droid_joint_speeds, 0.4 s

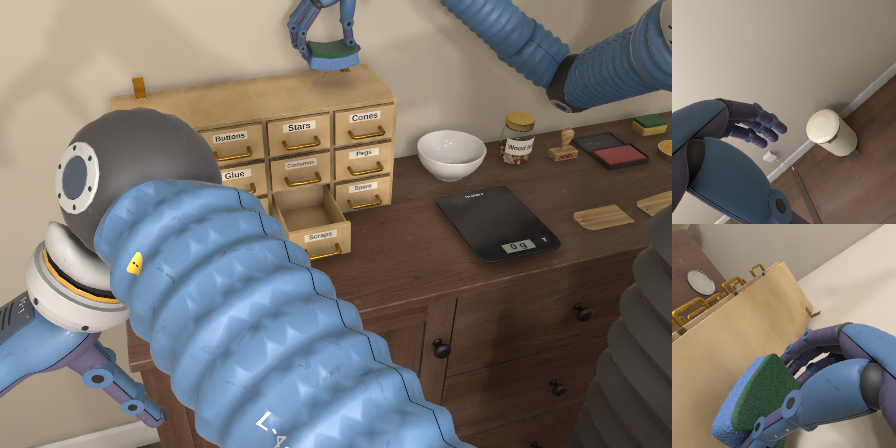R joints -29 49 65 121 66 -88 -13, 354 -778 311, 5 -17 -98, 100 1 5, 85, tips 15 -10 141, 23 91 142, 6 90 142, -10 85 138. L joints 84 24 -75 95 51 -88 66, 799 -14 350, 0 0 -100, -100 0 0, 116, tips 15 27 139, 23 -111 142, 6 -111 142, -10 -112 137. Torso joints 470. Camera 684 309 753, -24 -76 -60, -95 30 0

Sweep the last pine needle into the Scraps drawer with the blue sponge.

[-0.04, -0.13, 0.01, -0.08, -0.03, 0.07, -0.20, 0.30, 0.000, 0.000, 0.000, 0.000, 0.000, 0.000, 0.000, 0.000, 0.000, 0.000, 0.000, 0.000, 0.00, 0.00, 0.00, 0.00, 0.00, 0.00, 0.00, 0.00, 0.000, 0.000, 0.000, 0.000, 0.000, 0.000, 0.000, 0.000, 0.000, 0.000, 0.000, 0.000, 0.000]
